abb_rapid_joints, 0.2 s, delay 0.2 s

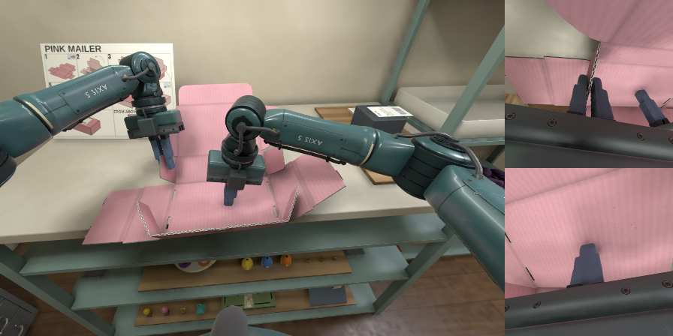R joints 81 18 -78 93 -96 87 -108, 453 19 875, 3 21 -98, 5 -98 -21, 0. L joints 92 23 -85 56 -76 109 -147, 535 164 925, -33 -10 -94, -4 -99 12, 8. Torso joints 297. Base. Camera 113 -7 1237, 78 -7 -62, -8 -100 0
T_ROB_R: MoveAbsJ [81.0,17.7,-77.9,93.3,-96.1,87.5,-108.4], vmax, fine, tool0;
T_ROB_R: g_MoveTo 0.0;
T_ROB_L: MoveAbsJ [92.3,22.7,-84.6,55.6,-75.6,108.9,-147.1], vmax, fine, tool0;
T_ROB_L: g_MoveTo 8.0;
Set_torso [297.1];
Set_base [0.0,0.0,0.0];

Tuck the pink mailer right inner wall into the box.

T_ROB_R: MoveAbsJ [83.6,19.9,-75.1,95.5,-92.3,90.5,-106.5], vmax, fine, tool0;
T_ROB_L: MoveAbsJ [95.7,21.8,-90.7,57.8,-73.8,106.8,-138.7], vmax, fine, tool0;
T_ROB_L: g_MoveTo 0.0;
Set_base [0.0,-0.1,0.0];
